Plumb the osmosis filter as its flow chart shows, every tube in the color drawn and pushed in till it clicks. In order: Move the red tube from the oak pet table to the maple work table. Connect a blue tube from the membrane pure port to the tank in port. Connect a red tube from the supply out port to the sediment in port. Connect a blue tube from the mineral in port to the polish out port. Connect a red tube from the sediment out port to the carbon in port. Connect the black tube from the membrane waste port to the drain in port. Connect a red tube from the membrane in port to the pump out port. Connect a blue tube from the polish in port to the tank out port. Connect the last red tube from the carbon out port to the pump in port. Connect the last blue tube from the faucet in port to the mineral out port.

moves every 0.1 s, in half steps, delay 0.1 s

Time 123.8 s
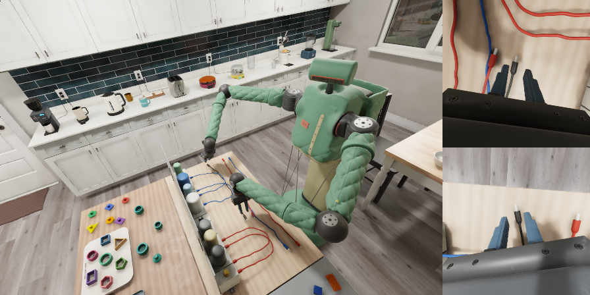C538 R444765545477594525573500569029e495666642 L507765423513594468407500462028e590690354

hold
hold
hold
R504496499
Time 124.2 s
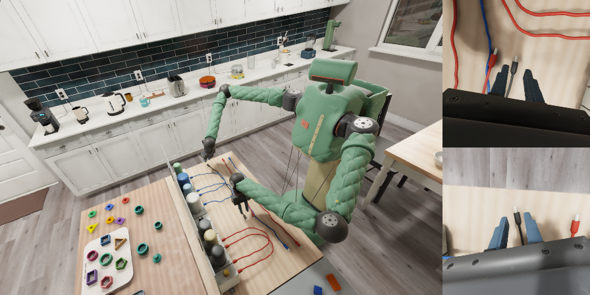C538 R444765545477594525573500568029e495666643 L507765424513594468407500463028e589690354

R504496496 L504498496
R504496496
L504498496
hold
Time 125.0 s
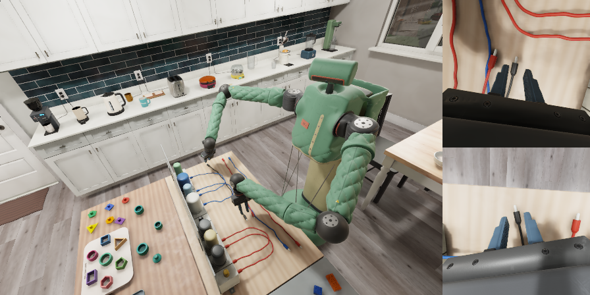C538 R444768544477594525573500569029e494667642 L508768423513594468407500463028e590691354

R504546496501498501500 L503546500
R504544496 L504546501
R504536499500498500500 L503536500
R503522500 L504522499
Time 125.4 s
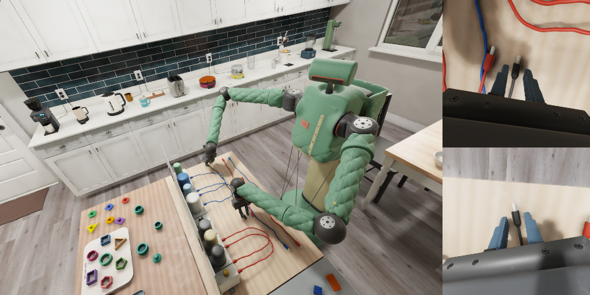C538 R445777544476594525572499569029e493670639 L508777423513594468407500463028e590696355

R503510500 L504510499
L503502500
R503498500
R503498500500500500472 L501498499500500500472
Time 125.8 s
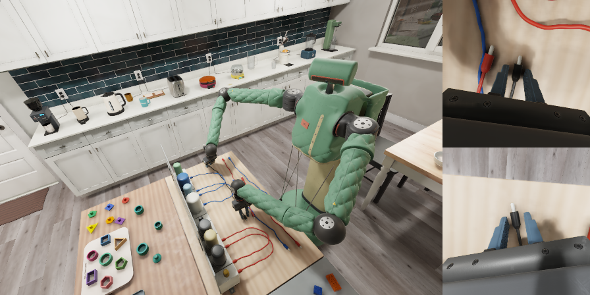C538 R445779544476594525572500570029e493671639 L508779423513594468407500463028e590697356

hold
hold
hold
hold
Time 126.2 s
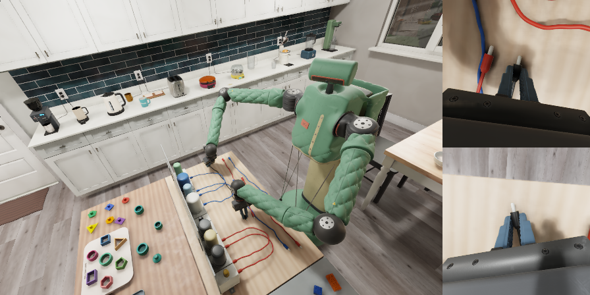C538 R445779544476594525572500570014e493671639 L508779423513594468407500463013e590697356

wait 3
R503490500497496500500 L503490500501506501500
R503482500494490500500 L503482500504512504500
R504466496490484501500 L500468500506520509500
R510454490487478498500e514486523 L499460499507526513500
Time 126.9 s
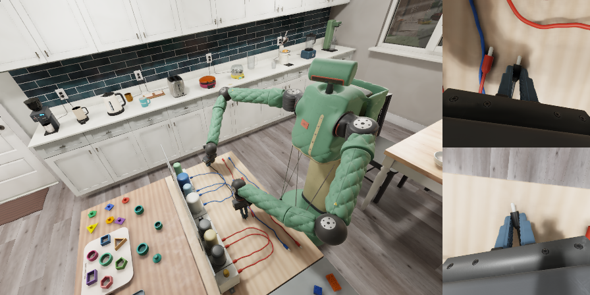C538 R445776544475595519567503574014e495670642 L508776423508595469405498470013e592695353

R526444481486474497500e514478523 L489456497507530513500
R542438465484472498500 L480458494508532511500
R553438449484472498500 L470460492508534511500
R559444435486472497500 L466462491508536511500
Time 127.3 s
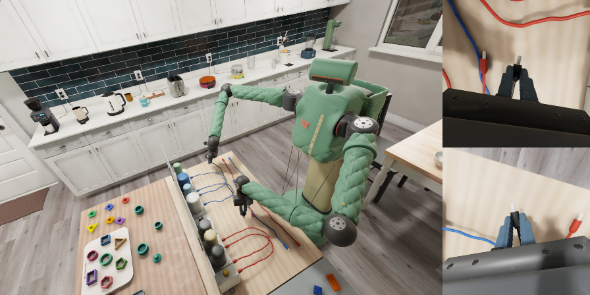C538 R452764537474596504552510585014e499666649 L504767422492596474401490493013e596689349

R552458416487472498500 L463464491508536511500
R543474403489472500500e466496450 L462462492510536510500
R534488395490472501500 L462464492510534510500
R530492387489472503500 L461466491510534510500
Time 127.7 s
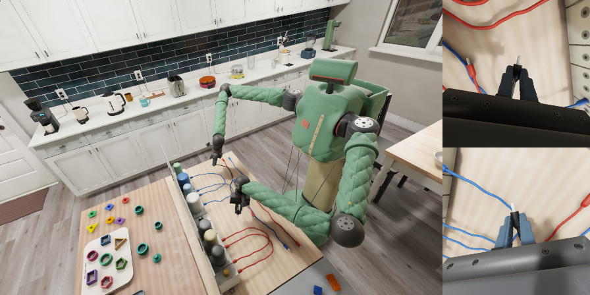C538 R461758518475596491533517593014e494665641 L495760421480597484403483518013e600684346

R529496386489472503500 L461478491507534510500
R530496387489472503500e458510419 L458486491505534511500
R529498389489474500500e459506417 L458498491504532513500
R529496386489474500500e461508410 L456506489503532511500
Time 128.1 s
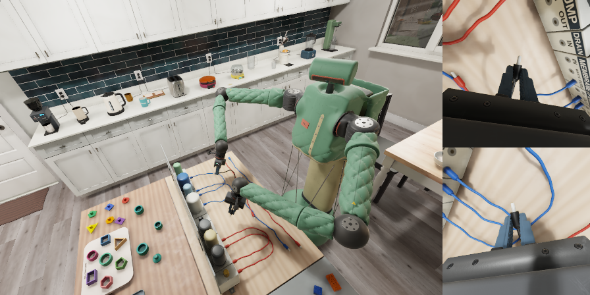C538 R467758494477595479514525596014e486666626 L486757419470595494412474540013e601684345

R527496387489472500500e465510412 L454510489503532511500
R525494387487472501500 L451508489503532511500
R510492393489474503500 L456510492503532514500
R493490395489474503500 L462512495503532514500
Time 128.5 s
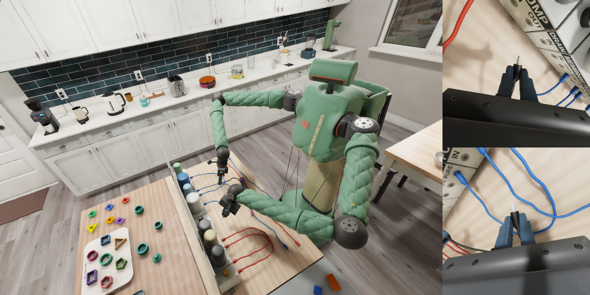C538 R471758467482592466492533594014e480668609 L474761416461592505428466561013e601686346

R472492396487476504500 L469514497503530514500
R458498402487476507500e482514415 L475516500501530516500
R454514409487476507500 L479520504501530516500
R456524417486478508500 L483520505501528516500
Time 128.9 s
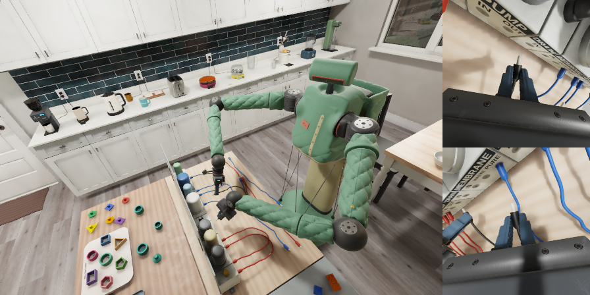C538 R463759449486589457477540589014e476670594 L469765416454588514445459573013e602689346

R466536433486480508500 L486516505503524514500
R475538451487482507500 L489512505504520513500e496516507
R485530470489486505500 L494508503503514509500
R492520486493490504500 L499502501
